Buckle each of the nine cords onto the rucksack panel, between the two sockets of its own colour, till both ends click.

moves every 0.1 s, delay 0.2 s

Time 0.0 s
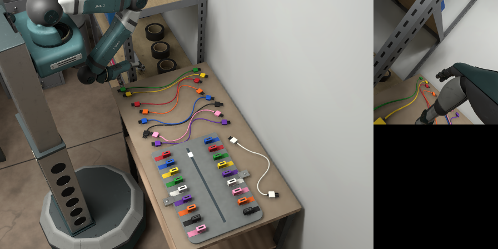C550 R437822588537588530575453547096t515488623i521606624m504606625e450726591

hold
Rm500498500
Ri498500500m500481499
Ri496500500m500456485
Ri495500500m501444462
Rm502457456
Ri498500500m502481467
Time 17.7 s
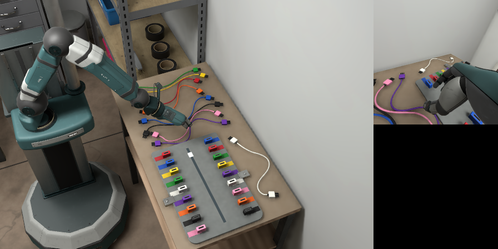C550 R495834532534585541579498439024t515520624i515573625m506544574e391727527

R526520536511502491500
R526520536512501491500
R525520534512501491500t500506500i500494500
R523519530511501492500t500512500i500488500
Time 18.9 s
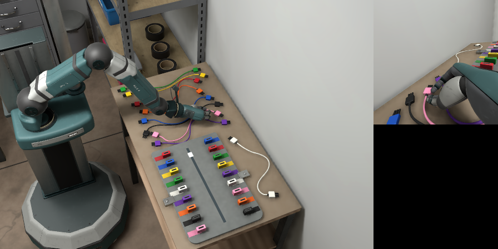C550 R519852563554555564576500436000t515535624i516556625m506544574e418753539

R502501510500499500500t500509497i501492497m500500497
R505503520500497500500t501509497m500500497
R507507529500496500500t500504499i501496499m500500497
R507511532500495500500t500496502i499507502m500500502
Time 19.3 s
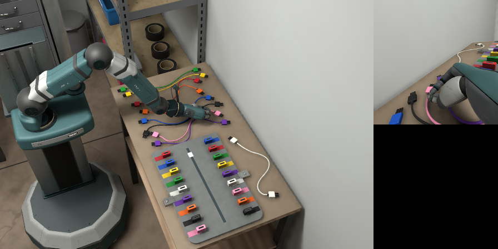C550 R520852566553555565578500437000t516540622i517551623m506544571e419753540

R504516522t499496502m500499503
R501517508m500500504
R497511498
R493504493500501500500
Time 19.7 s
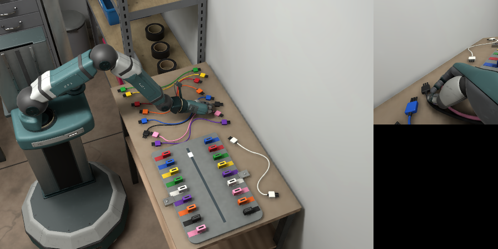C550 R522858576549555568581500441000t515537624i516556625m506543573e421759545

R491502489500502500500
R489501486
R488501484500502500500t497499500
R488501482500503500500
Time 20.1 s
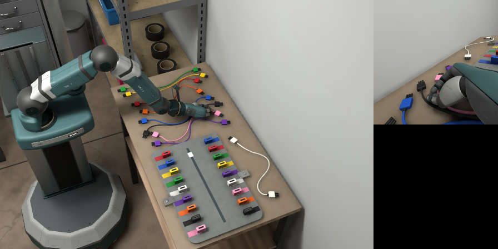C550 R519859573551554567580500440000t517537624i516557625m506543574e422760545

R489500478500503501500
R492501476500504501500t496499500
R496501476500504500500
R499501477499504500500
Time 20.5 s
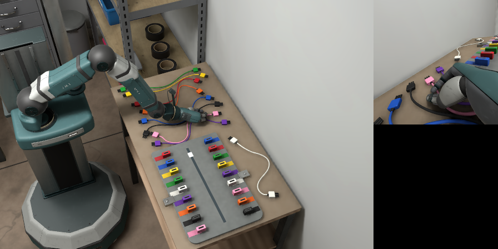C550 R515859565553554565577500437000t516536624i516557625m506543574e421757542

R500501479499503500500t496500500
R501501481500503500500
R502501484500503500500t495501499
R502501485t495502499
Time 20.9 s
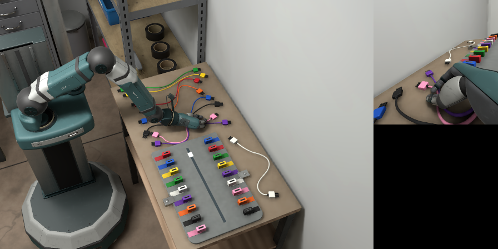C550 R515859556557554562574500433001t516535625i516557625m506543574e421756538

R501501487499502501500
R500500490t495503499
R499495495500501500500
R499489499t495496499i499506500
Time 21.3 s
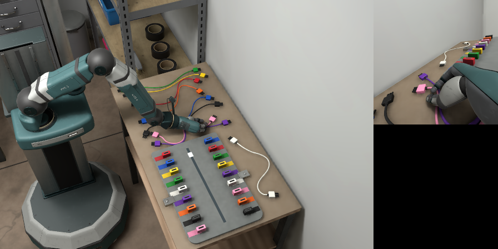C550 R515859551558555560572500431001t516535625i516557625m506543574e421756535

R505485503500499500500t499483500i499517500
R511485506t502483500
R514489506t504488501
R513494505t503495500
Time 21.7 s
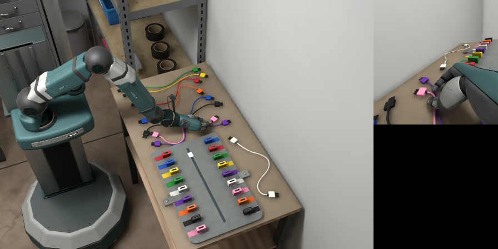C550 R517854551558555560572500431013t512528624i515567626m506544574e419753535

R508497502i500501500
hold
R500499500
hold
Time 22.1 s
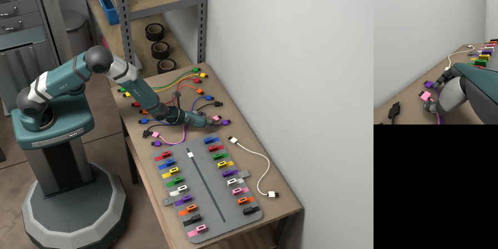C550 R521852553558555561572500431024t515520624i515574625m506544574e419753535

R500500500
hold
Rt500508500i500495500
Rt500510500
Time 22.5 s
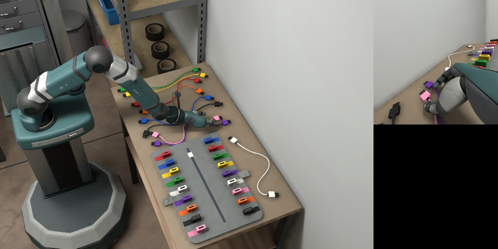C550 R521852553558554561572500431025t515519624i515574625m506544574e419753535

Rt500504500i500495500
Rt500503500i500495500
Rt500502500i500495500
Rt500504499i500495499
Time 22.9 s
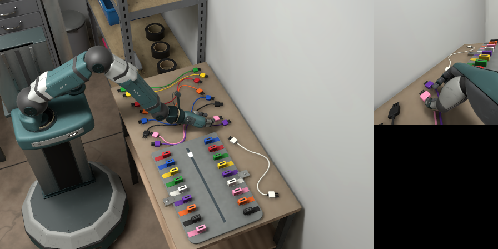C550 R521852553558554561572500431015t515527624i515569626m506543574e419753535

Rt500500501i500498500
Rt501506499i501493498
Rt500499500i499500500
Rt500507498i500494498m500500499
R501502501t499498501i499503501m500500501
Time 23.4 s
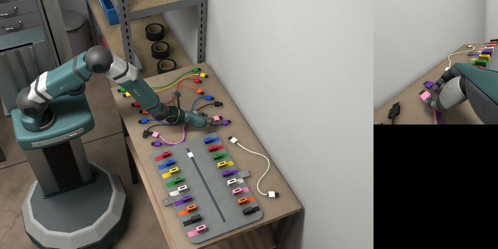C550 R521852553558554561572500431010t515529624i516564625m506543574e419753535

R503509505500499500500i500502501
R504516508t500497501m500500501
R502518505500499500500
R500515501
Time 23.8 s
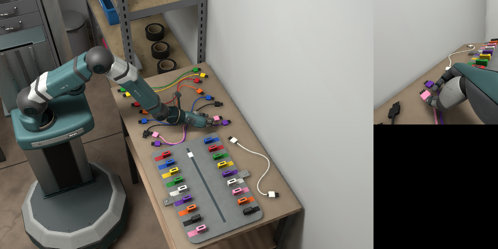C550 R522854554557554561573500431008t515530624i515563625m506543574e420755536

R499508500
R500503500
hold
Rt499505500i500495500
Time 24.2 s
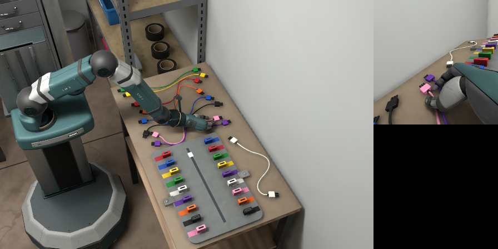C550 R522859555557554562573500432009t516530624i516564625m506543575e423759537

hold
Rt499506500i500495500
Rt498505500i500494500
Rt498505500i500493500
Rt499505500i501493500
